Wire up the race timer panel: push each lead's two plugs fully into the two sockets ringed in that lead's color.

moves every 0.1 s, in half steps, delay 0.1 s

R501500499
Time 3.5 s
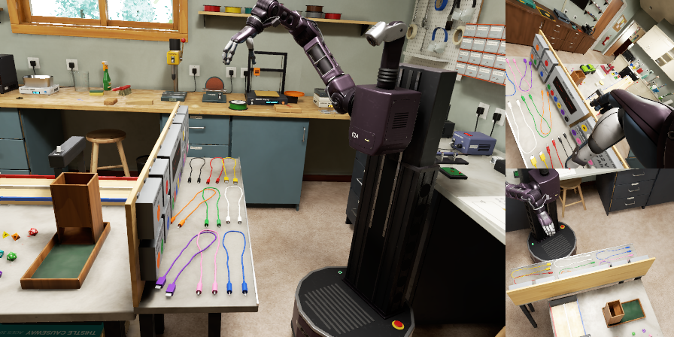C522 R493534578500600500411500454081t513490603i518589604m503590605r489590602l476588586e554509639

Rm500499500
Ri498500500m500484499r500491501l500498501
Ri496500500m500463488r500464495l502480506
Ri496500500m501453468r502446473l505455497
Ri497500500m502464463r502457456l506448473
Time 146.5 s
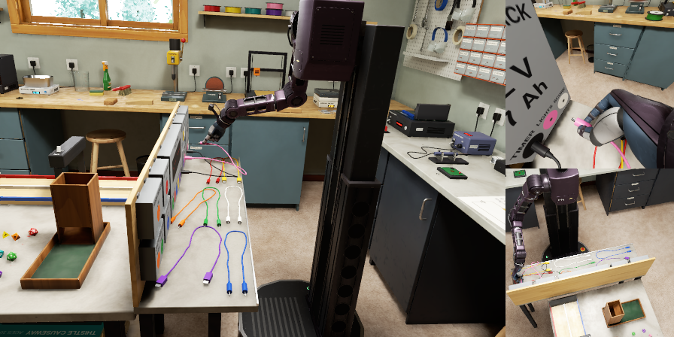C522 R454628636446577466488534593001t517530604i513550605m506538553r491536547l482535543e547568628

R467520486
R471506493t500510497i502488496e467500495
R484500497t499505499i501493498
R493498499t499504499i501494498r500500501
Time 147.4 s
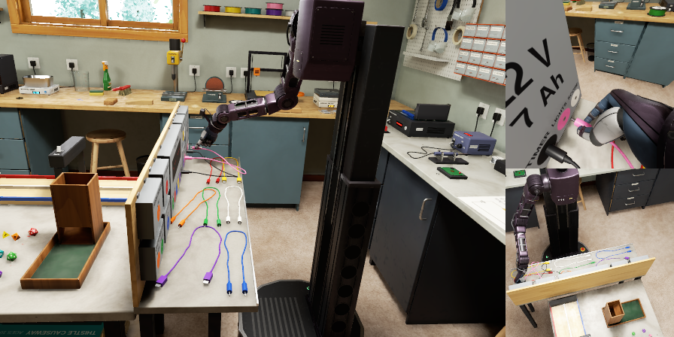C522 R447632634446577466490534593002t517529604i513550605m506538554r491535548l482534544e538570624

R489498498501486493500
R491498498501488493500
R496498499500492494500
R499498499
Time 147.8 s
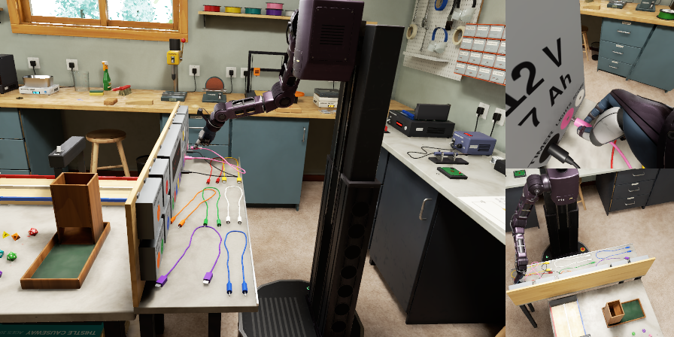C522 R446632634453580463485534593002t517529604i513550605m506538554r491535548l482534544e535568626

hold
R500498497
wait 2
R500498497
R497498497
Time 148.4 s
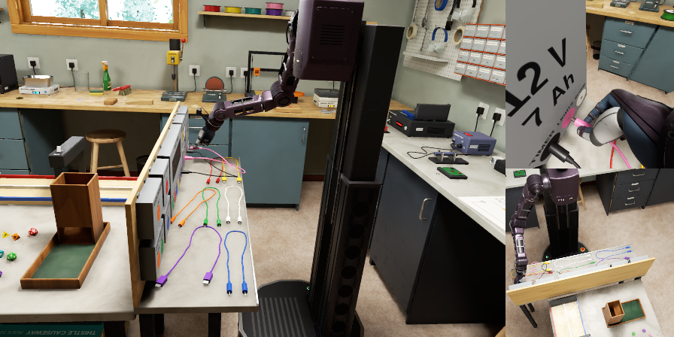C522 R446632633454580462484535592002t517529604i513550605m506538554r491535548l482534544e534568627

R496498496
R494500498
R494500498
R494500498
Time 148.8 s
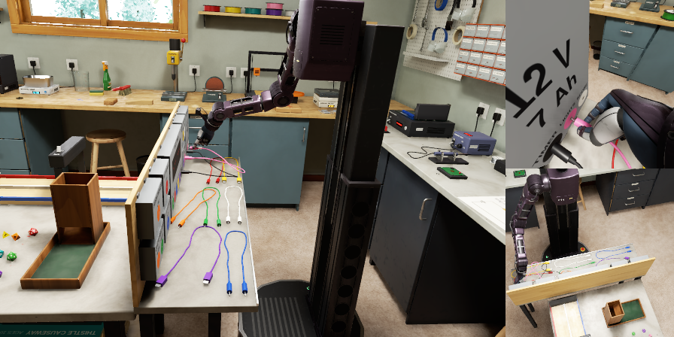C522 R444632633454580462483535592002t517529604i513550605m506538554r491535548l482534544e534568626

R494500498
R494498498
hold
Rt501507498i501493498
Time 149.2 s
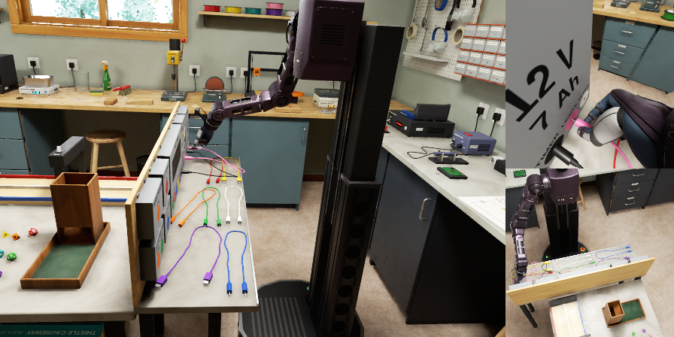C522 R444632633454580462484535592002t516529604i513550605m506538554r491535548l482534544e532568626

Rt501509497i501491497
Rt501510497i501490497m500500499r500501499l500501499
Rt501511496i502488496
Rt501513495i502487495
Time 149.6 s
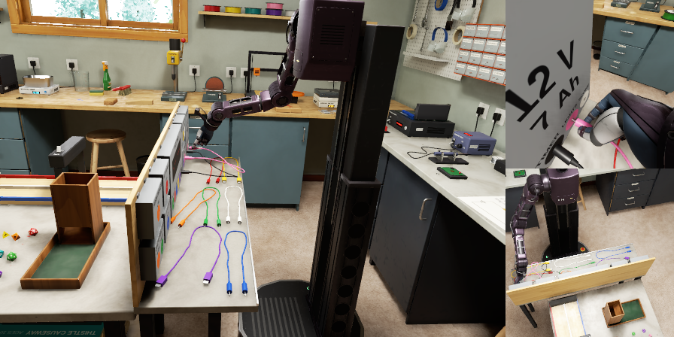C522 R444632633454580462484535592002t516530604i513550605m506538554r491536548l482534544e532568626

Ri502486495
R497498497503500497500t502516494i503483493
R496498496502502491500t502517493
R494496495501504490500i503482493
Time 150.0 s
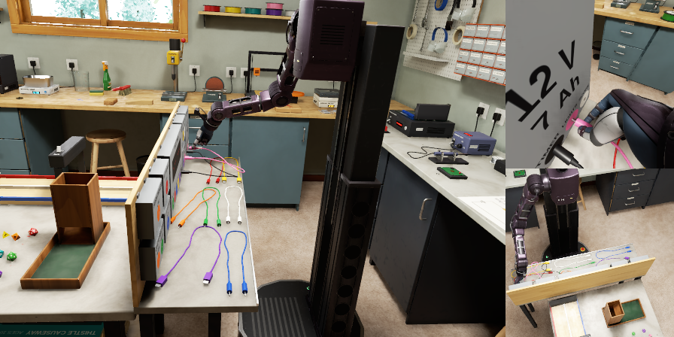C522 R444632633456581462484534593001t516530604i513549605m506538553r491536547l481535543e532568626

hold
R493498496t502517493
R490500496
R488500495
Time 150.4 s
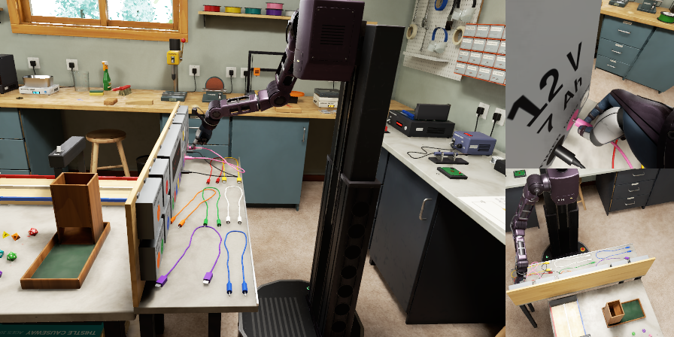C522 R443632633458583463487535593000t516530604i513549606m506538553r491536547l481535543e530568625

R488500495
R488500495
hold
hold
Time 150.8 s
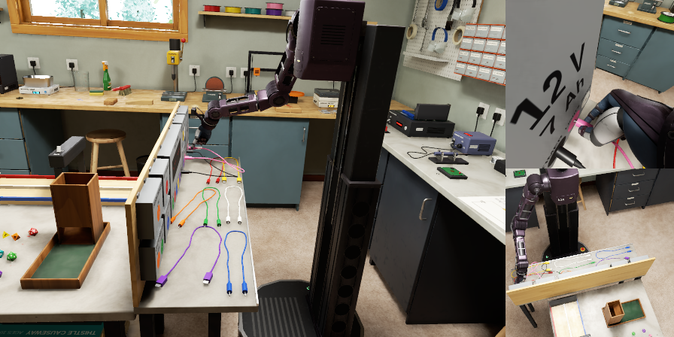C522 R443632633458583463487535593000t515531603i513550606m506538553r491536547l481535543e529567625

hold
R490498494500500506500
R487498494499500510500
R485500492t505517493i504481492
R485500492
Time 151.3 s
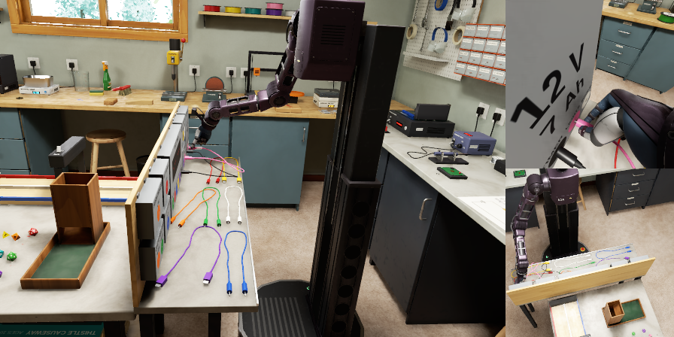C522 R442632633456582463487534593000t515531603i513550606m506538553r491536547l481535543e530568625

hold
R484498494
hold
hold
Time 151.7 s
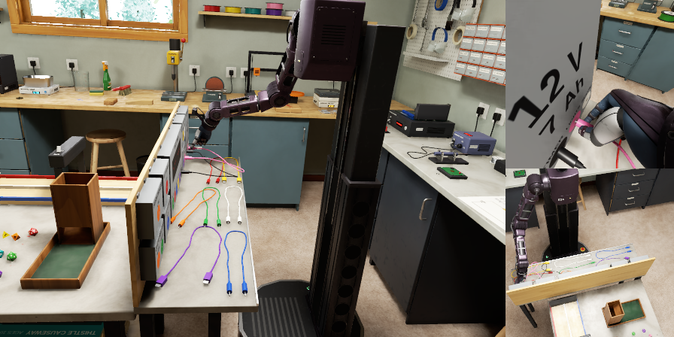C522 R442632633455581463486534593000t515531603i513550606m506538553r491536547l481535543e530568624

hold
R490498494t503508497i501490497
R494498495t501500500i500499500
R496500496t500498500i500502500
R497500497t500496500i500504499
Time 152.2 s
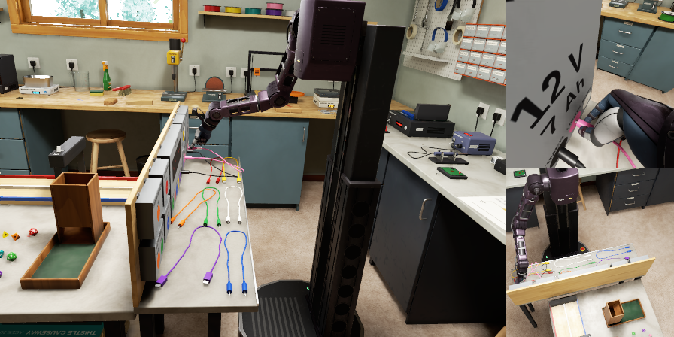C522 R442632633455581463486534593001t514530603i513551606m506538553r491536547l481535543e530568624

R501500499t500494500i500506499m500500502r500500501l500500501
R506500500t499493500m500499504r500500503l501498504
R514500499500504500500t499496501i500502500r500499504l500499503
R521502500500506500500t499498501m500499506r500498506l501498504
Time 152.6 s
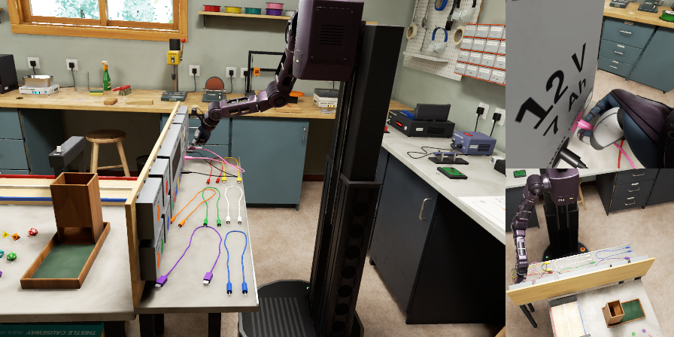C522 R442632633455581463486535593010t514525604i513557605m506537555r491536548l481535544e530568624

R527506500500508500500m500500503l501499503
R524506500501508499500t499500500l501499503
R517504499501506499500m500500502r500500502
Rl500500501
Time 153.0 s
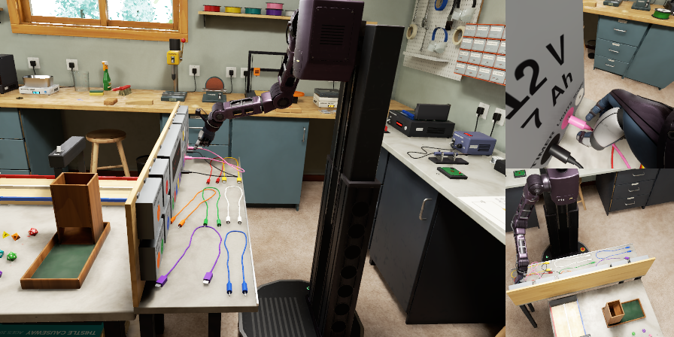C522 R446633633453581465491535593012t513522604i513557605m506536559r491534554l482533549e534569624

Rl500500501
Rm499500502
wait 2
R500498497t500504500i500496500m500501500
hold
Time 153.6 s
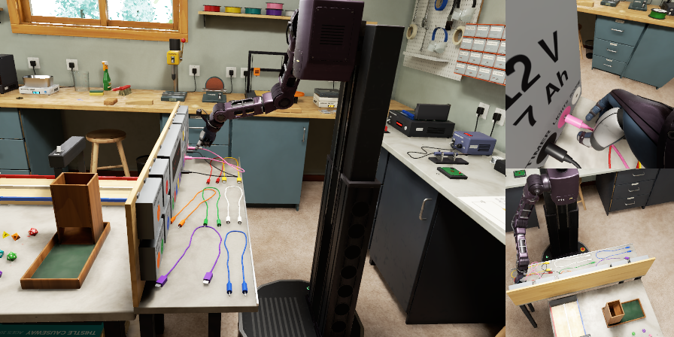C522 R447633633453581466492534594011t513523604i513557605m505536562r491534555l482533550e535569624

R500498497t500504500i500495500
Rt500504500i500495500
Rt500504500i500495500
Rt500504500i501495500
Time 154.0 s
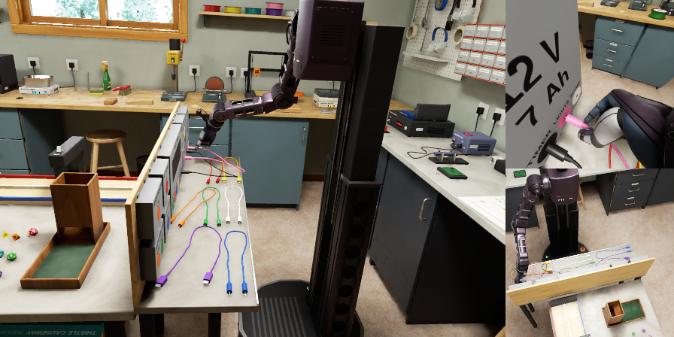C522 R447633633453581466492534594005t513527604i513551605m505537562r491534555l482533550e535569624

Rt500504500i501495500
Rt500504500i501495500
Rt500502499i500497499
Rt501506498i501493497m500500499r500500499l500500499
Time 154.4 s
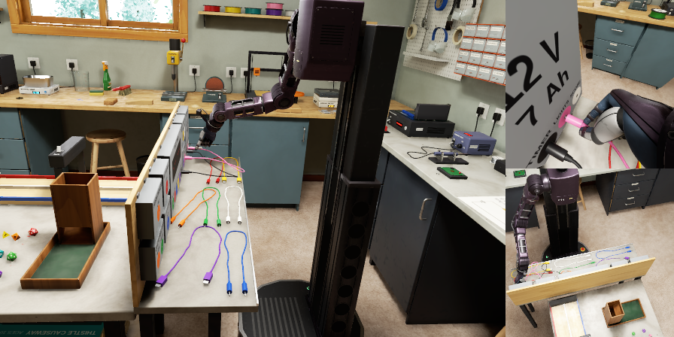C522 R447633633453581466492534594000t513530605i514547606m505537562r491534555l482533550e535569624

R500498497t501511496i502488495m500500497r500500497l501500498
R497496497t501515495i502485494
R494496498m500500497l501501498
R493496496m500500497r500500498l501500498
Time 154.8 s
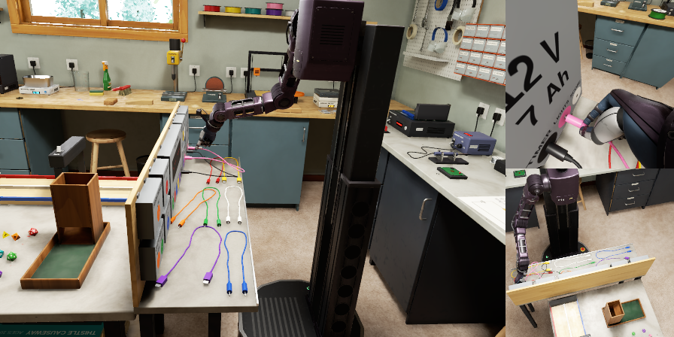C522 R447633633453582466492534594000t512531604i514546605m505537560r491534553l482533548e535569624

R490496496t502515495i503485494r500500498
R488496495m500500497r500500498l500500498
Ri503484493r500500498l500500498
Ri502483493m500500498r500500498
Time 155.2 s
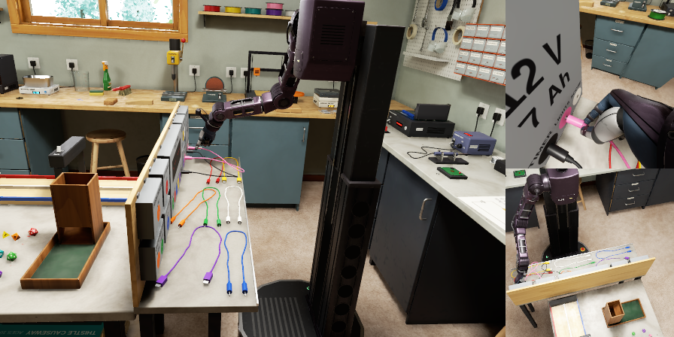C522 R447632633453582466492534594000t511532604i514546606m505537557r492534551l483533546e534569624

Rm500500498r500501498l500501498
hold
R490498494
Rm500501498r500501498l500501499
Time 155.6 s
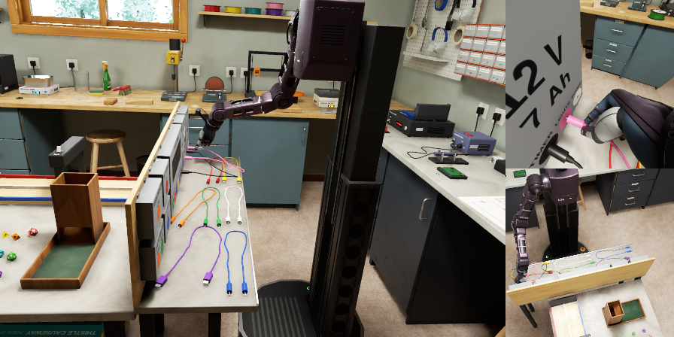C522 R447632633454582466492534594000t511533604i513547606m505537554r492535549l482534544e534569623

hold
R487498494499500501500
R481496491
R475496489500500500500
R471494488
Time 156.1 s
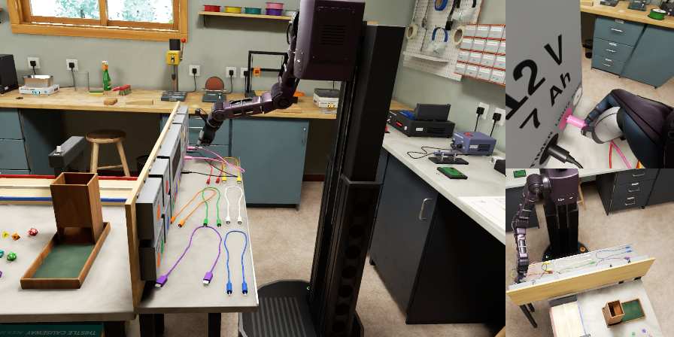C522 R446632633454582466493534594000t510533604i513547606m505538552r492536547l482535543e533569623

R475498489
R475498489
hold
hold
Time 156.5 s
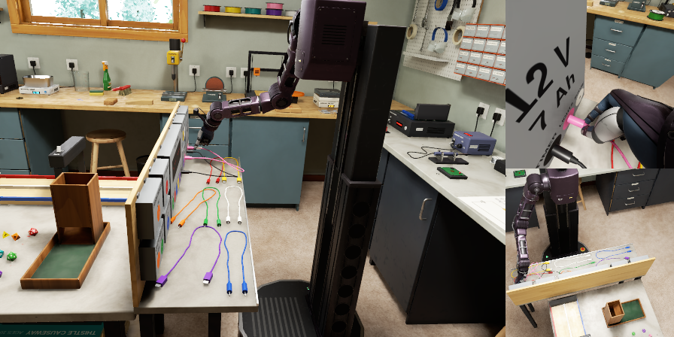C522 R445632633455583467494534594000t510533604i513547606m505538552r492536547l482535543e531569622

R481498491
R487498494
R493498496e505496510
R496498496e505496510
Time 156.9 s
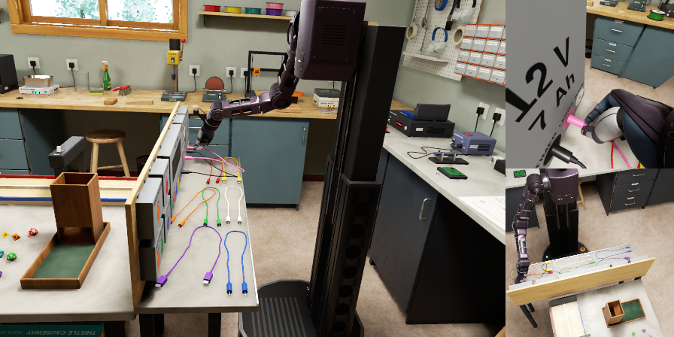C522 R445632633454583467493534594000t511533604i513547606m505538552r492536547l482535543e531569623

Re502498507
R494498495
hold
hold
R497498497t503512495i503484494m500500501r500500501
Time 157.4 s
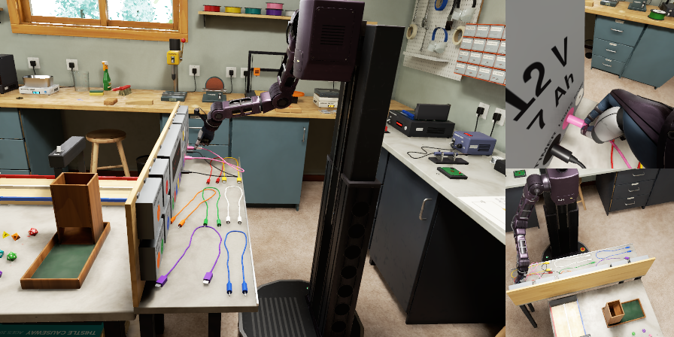C522 R446632633454582466493534594000t511533604i513547606m505538552r492536547l482535543e533569624

R500498497t502505498i501493497m500500502r500500503l500500502
R501496499t501496500i499502499m500497506r500498507l501498506
R503490500t501493500i499505499m500497508r500499505l500499504
R507478504t500493500i499505499m500500504
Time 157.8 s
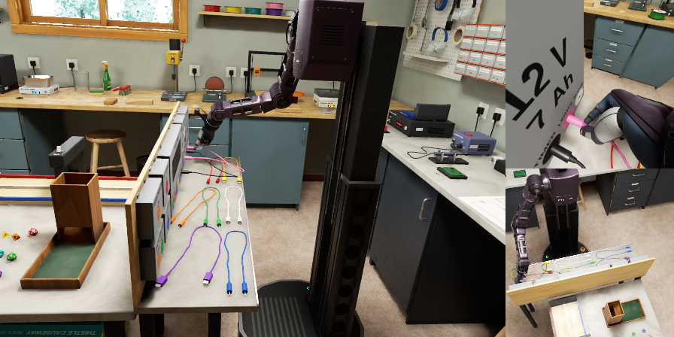C522 R446632633454582466493535594000t512531604i513549606m505536556r492534552l482533546e533569624

R517466505501496501500i499504500m500500502r500500502l500500501
R535468488503486505500t500499500m500500502r500499502
R552476469506476511500i500501500m500500502r500500502l500500501
R558484455508472512500m500500502r500500501l500500501
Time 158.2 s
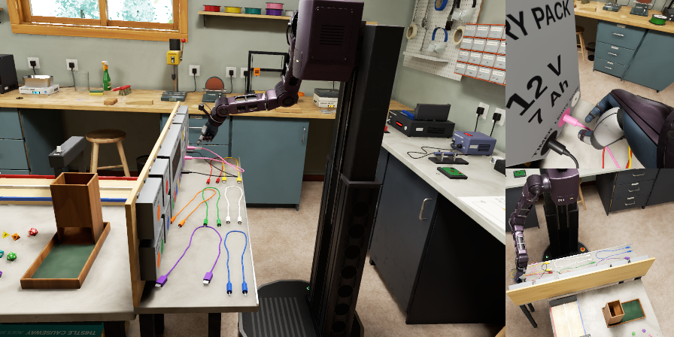C522 R449627633454582465489533594007t512526604i513553605m505536560r492534554l482533548e539568628

R557488454508474512500m500501501l500500501
R543492463506480508500l500500501
R527496476503486505500
Ri500499500l501500501
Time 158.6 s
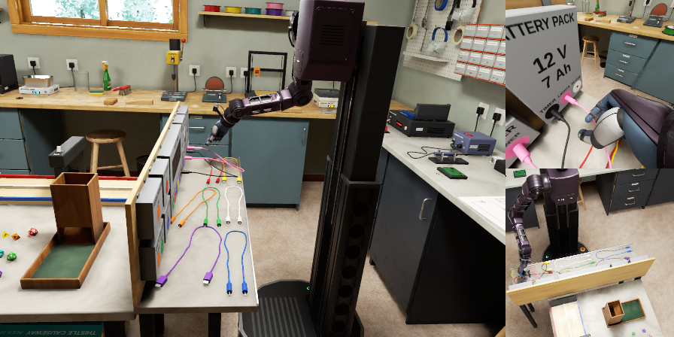C522 R460624624454580462469526591006t513526604i513553605m505537562r492534555l482533549e552567630

hold
R500500497
hold
hold
B500502500
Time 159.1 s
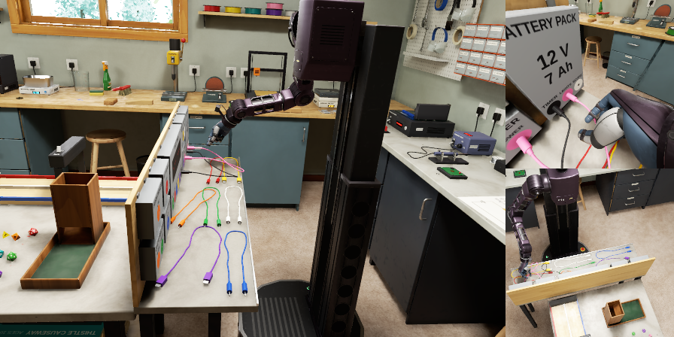C522 R461624624454580461467526591006t513526604i513552605m505537562r492534555l483533550e554566630

B500509500
B500519500
B500529500
B500539501
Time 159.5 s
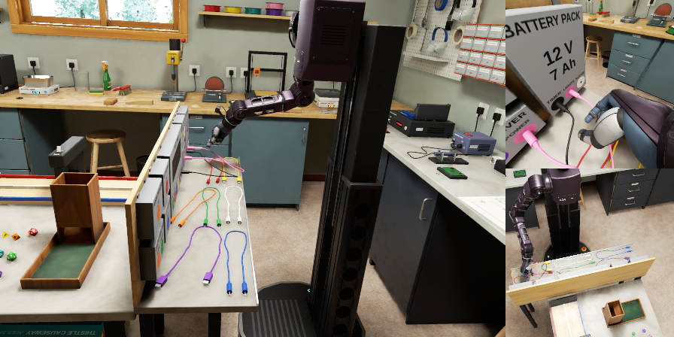C522 R462624619454580460468527591006t513526604i513552605m505537562r492534555l483533550e555566626

R500498494 B500547501
B499554500
B499560500
B500564501
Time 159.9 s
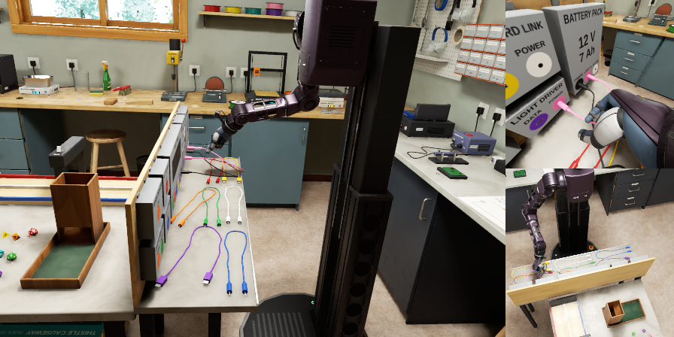C522 R463624597454580460467526591006t513526604i513552605m505537562r492534555l483533550e556566607

B500567501
B500569500
B499568500
B499567501
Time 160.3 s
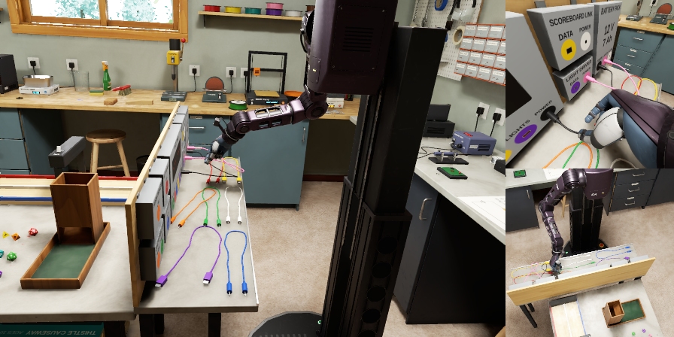C522 R466624568454580461467526591006t513526604i513552605m505537562r492534555l483533550e559566578

B500565501
B500561500
B500555500
B500547501
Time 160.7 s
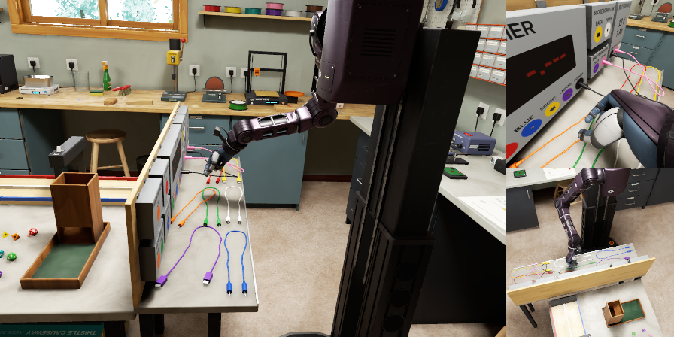C522 R468624541454580461467526591006t513526604i513552605m505537562r492534555l483533550e561566550

B500540501
B499531500
B499521500
B500511500
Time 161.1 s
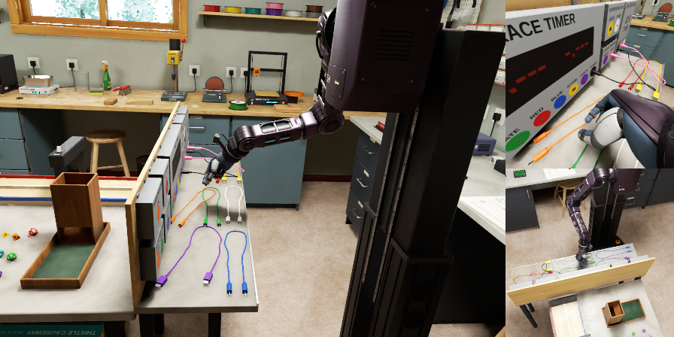C522 R470624525454580461467526591006t513526604i513552605m505537562r492534555l483533550e563566533

hold
hold
hold
hold
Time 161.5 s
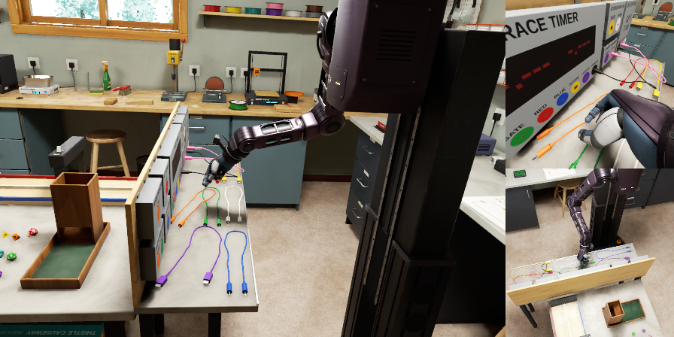C522 R470624524454580460467526591006t513526604i513552605m505537562r492534555l483533550e563566530

hold
hold
hold
hold
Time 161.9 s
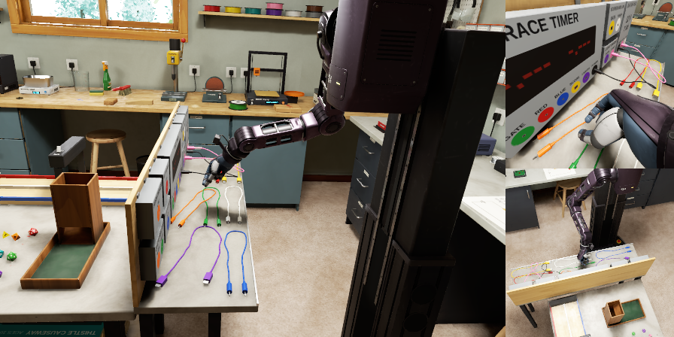C522 R470624523454580460467526591006t513526604i513552605m505537562r492534555l483533550e563566530

R499500486501498501500
R497500468503494503500
R494500441503488505500
R492502418505484507500
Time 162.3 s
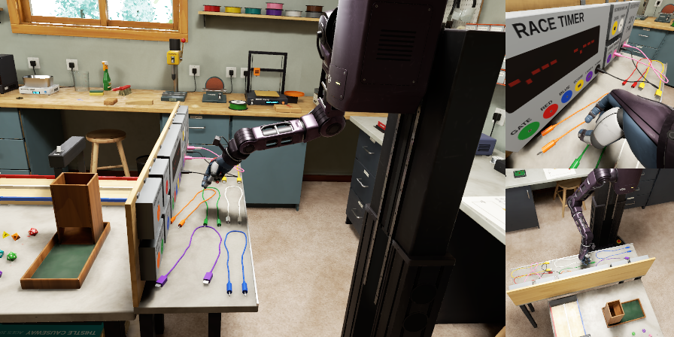C522 R470624520454580460464525590006t513526604i513552605m505537562r492534555l483533550e563567529

R491502396506480508500e496524456
R490502384505478510500e493526451
R487502379506476511500e491524447
R489502380506476511500e490524443
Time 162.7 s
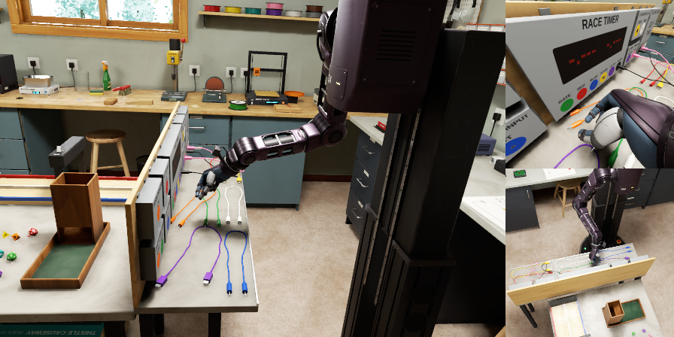C522 R468624499456578457451519585006t513526604i513552605m505537562r492534555l483533550e562572520

R489502380506476511500e487522440
R490504382506476508500e485520441
R489502380506476511500e481516440
R489504383506478511500e473512452
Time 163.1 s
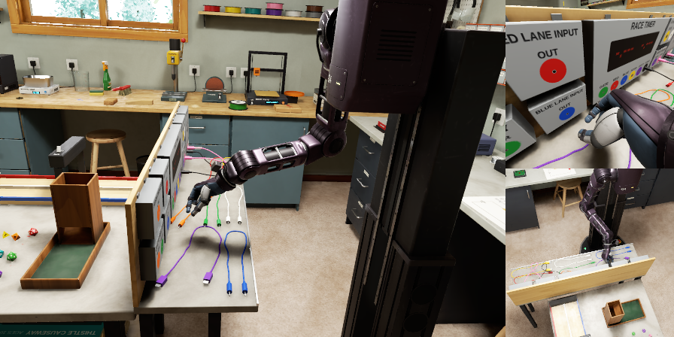C522 R465625475458578453436511576006t513526604i513552605m505537562r492534555l483533550e560576508

R488514393505480510500e462508464
R487528406505480507500e452504476
R486542429503484505500e457502473
R484550449503486505500e467502465
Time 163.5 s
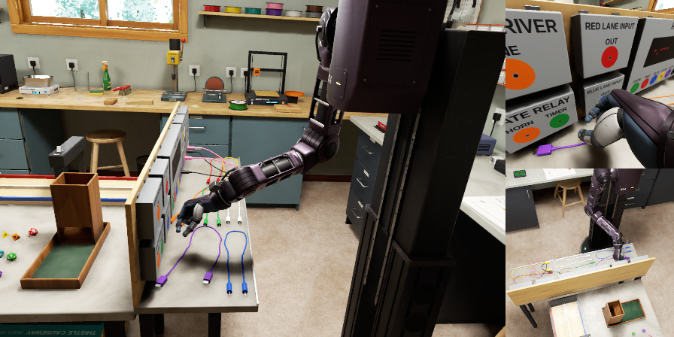C522 R463629455460577450426504567006t513526604i513552605m505537562r492534555l483533550e553578500

R488554462503490503500e474502460
R488554471503492503500e474502460
R490544478503494503500
R493532483
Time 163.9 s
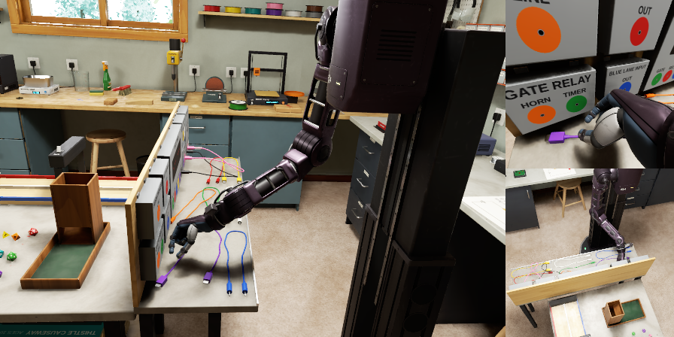C522 R460639448461577449421501562006t513526604i513552605m505537562r492534555l483533550e547579492

R497518492500498500500
R498508496
hold
hold
